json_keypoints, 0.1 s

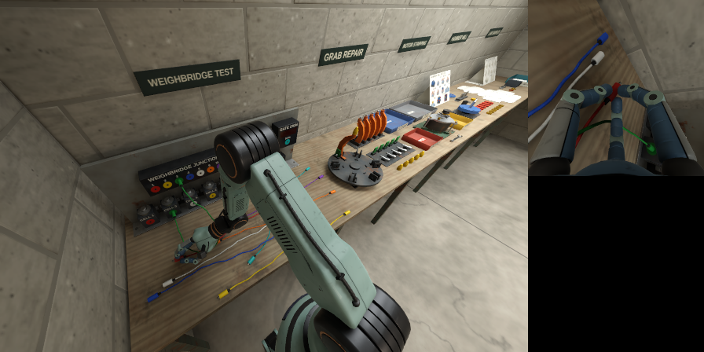R 424 286 910, 10 88 -47, 88 14 45, 11, tips 0 -15 147, 10 6 146, -12 9 147. Base. Camera 40 167 1567, 62 -38 -69, -52 -85 0
{"arm": {"points": [412.7, 180.4, 965.7, 410.3, 283.6, 902.6, 438.0, 288.0, 916.5], "thumb": [0.0, -14.9, 146.6], "index": [10.0, 5.6, 146.2], "middle": [-11.9, 8.5, 147.0]}, "base": [0.0, 0.0, 0.000]}

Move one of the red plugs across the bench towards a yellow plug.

{"arm": {"points": [371.7, 176.0, 978.2, 363.8, 275.7, 910.4, 388.8, 282.1, 922.9], "thumb": [0.0, -12.2, 145.5], "index": [9.9, 5.5, 146.0], "middle": [-10.8, 6.7, 146.0]}, "base": [0.1, 0.0, 0.000]}
